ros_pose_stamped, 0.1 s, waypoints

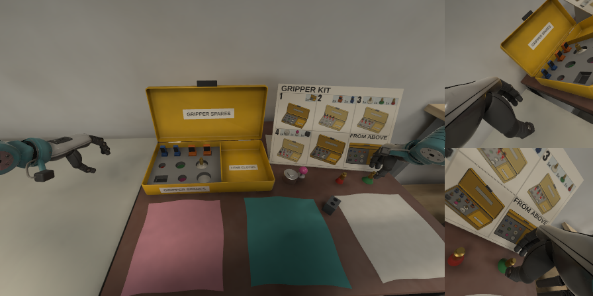R 414 -620 61, 0 -1 -100, 76 -65 0, 36, tips 15 21 125, 21 72 126, 4 73 125. L 629 261 117, 23 -14 -96, -84 48 -27, 50, tips 15 -14 125, 21 -79 126, 4 -80 126. Base. Head -14 41. Camera 171 -21 496, 73 -19 -66, -25 -97 0
right_pose: {position: {x: 0.4135, y: -0.6197, z: 0.0611}, orientation: {x: 0.907, y: 0.420, z: -0.002, w: 0.002}}
right_gripper: {position: 0.0364}
right_thumb: {thumb_x: 0.0154, thumb_y: 0.0209, thumb_z: 0.1247}
right_index: {index_x: 0.0211, index_y: 0.0720, index_z: 0.1256}
right_middle: {middle_x: 0.0039, middle_y: 0.0726, middle_z: 0.1252}
left_pose: {position: {x: 0.6292, y: 0.2614, z: 0.1175}, orientation: {x: -0.497, y: 0.857, z: -0.118, w: 0.067}}
left_gripper: {position: 0.0502}
left_thumb: {thumb_x: 0.0155, thumb_y: -0.0141, thumb_z: 0.1245}
left_index: {index_x: 0.0212, index_y: -0.0790, index_z: 0.1255}
left_middle: {middle_x: 0.0040, middle_y: -0.0797, middle_z: 0.1256}
base: {forward: 0.0000, left: 0.0000, turn_left: 0.000}
head: {pan: -0.250, tilt: 0.720}

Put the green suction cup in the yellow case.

right_pose: {position: {x: 0.4135, y: -0.6204, z: 0.0489}, orientation: {x: 0.906, y: 0.424, z: -0.002, w: 0.003}}
right_gripper: {position: 0.0359}
right_thumb: {thumb_x: 0.0155, thumb_y: 0.0209, thumb_z: 0.1247}
right_index: {index_x: 0.0211, index_y: 0.0721, index_z: 0.1255}
right_middle: {middle_x: 0.0042, middle_y: 0.0724, middle_z: 0.1252}
left_pose: {position: {x: 0.6292, y: 0.2610, z: 0.1175}, orientation: {x: -0.497, y: 0.857, z: -0.118, w: 0.067}}
left_gripper: {position: 0.0501}
left_thumb: {thumb_x: 0.0152, thumb_y: -0.0141, thumb_z: 0.1245}
left_index: {index_x: 0.0213, index_y: -0.0787, index_z: 0.1255}
left_middle: {middle_x: 0.0040, middle_y: -0.0799, middle_z: 0.1256}
base: {forward: -0.0002, left: -0.0005, turn_left: 0.000}
head: {pan: -0.252, tilt: 0.720}
